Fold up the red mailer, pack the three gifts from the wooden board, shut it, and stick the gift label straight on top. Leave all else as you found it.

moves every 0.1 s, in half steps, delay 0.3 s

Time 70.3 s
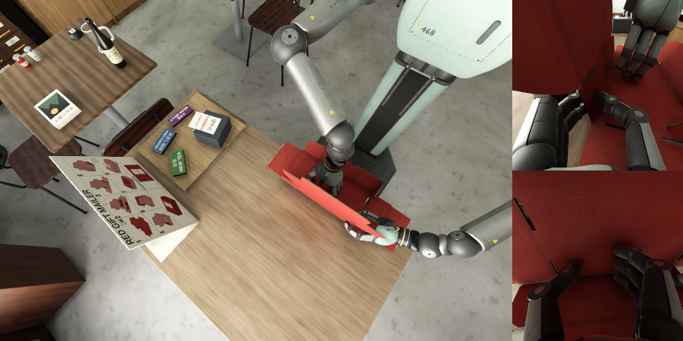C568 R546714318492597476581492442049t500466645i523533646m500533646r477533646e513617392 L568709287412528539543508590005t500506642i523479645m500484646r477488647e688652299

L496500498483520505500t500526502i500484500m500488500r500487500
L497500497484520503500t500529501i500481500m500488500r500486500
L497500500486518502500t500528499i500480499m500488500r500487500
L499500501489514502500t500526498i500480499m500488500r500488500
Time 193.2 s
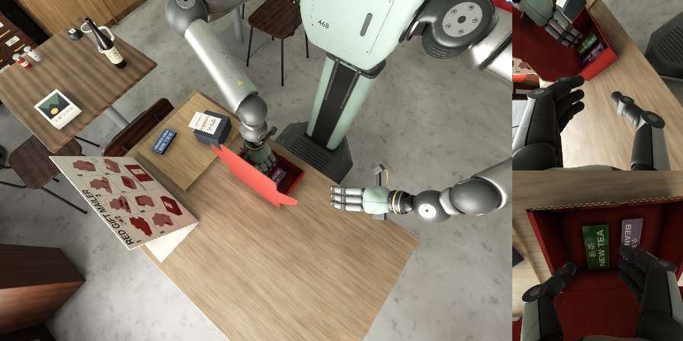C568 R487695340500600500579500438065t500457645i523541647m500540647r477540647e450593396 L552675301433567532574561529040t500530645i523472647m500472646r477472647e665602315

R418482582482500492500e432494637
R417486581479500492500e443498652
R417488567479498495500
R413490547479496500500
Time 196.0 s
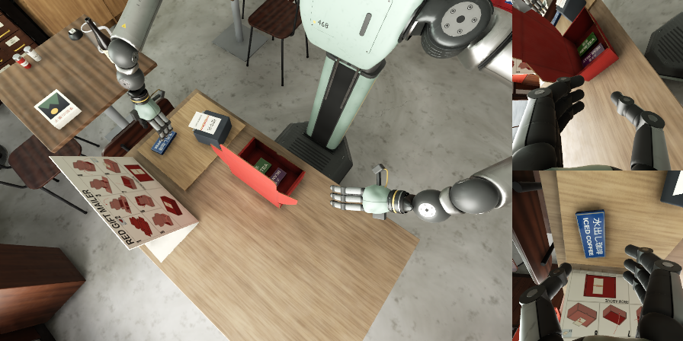C568 R387692376492598482590499456081t500450645i523549647m500549647r477548647e428592451 L552675302433567531574561529040t500530645i523472647m500472646r477472647e665602315

R498558504512500495500
R501536504
R501512504501500501500
hold
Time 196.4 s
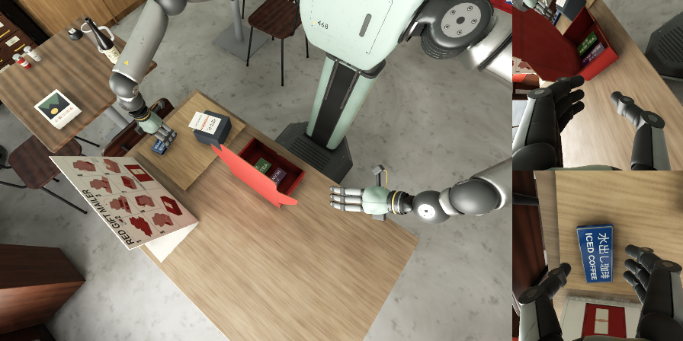C568 R386708377500600499590499457083t500449645i523549647m500549647r477549647e431600429 L552676301433567532574561529040t500530645i523472647m500472646r477472647e665602315

hold
hold
R501502501
R503506503
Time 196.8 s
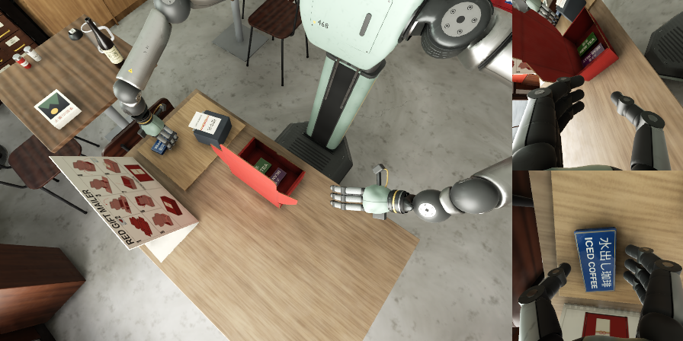C568 R386711377500600500590500457083t500449645i523549647m500549647r477549647e433604425 L552675301433567531574561529040t500530645i523472647m500472646r477472647e665602315

R503508503
R500508503
R500508503
R501510501
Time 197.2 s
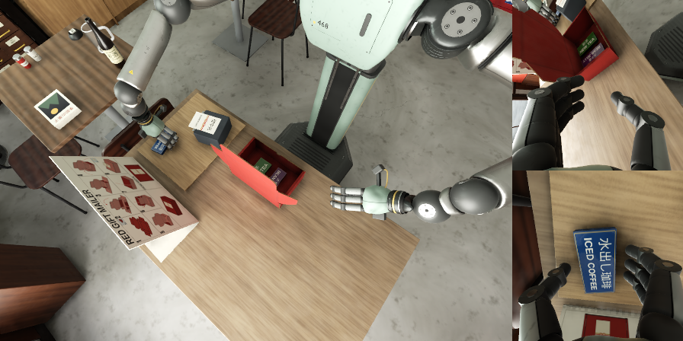C568 R386712377500600500590500457083t500449645i523549647m500549647r477549647e433605425 L552675301433567532574561529040t500530645i523472647m500472646r477472647e665602315

R501498501r500501500
hold
hold
hold
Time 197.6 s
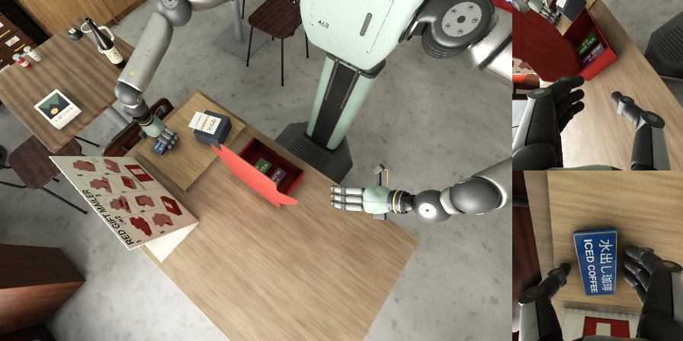C568 R386713377501600500590499457083t500449645i523549647m500549647r477549647e433606424 L553675301432567531574561529040t500530645i523472647m500472646r477472647e665602315

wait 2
R501498501t500503500i500497500m500497500r500498500
R501498501499500501500t500507500i500494500m500493500r500494500
R501496501t500510500i500490500m500490500r500491500
Rt500510500i500488500m500489500r500489500
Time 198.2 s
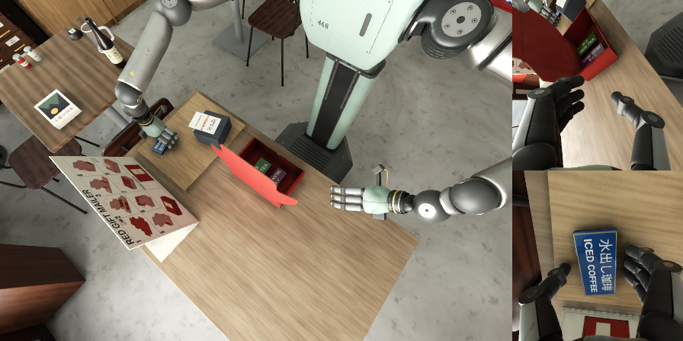C568 R386713377500600500590500457083t500449645i523549647m500549647r477550647e433606425 L552675301433567532574561529040t500530645i523472647m500472646r477472647e665602315

Rt500508500i500488500m500489500r500488500
Rt500506500i500488500m500488500r500488500
Rt500507500i500489500m500489500r500488500
Rt500509500i500495500m500495500r500495500
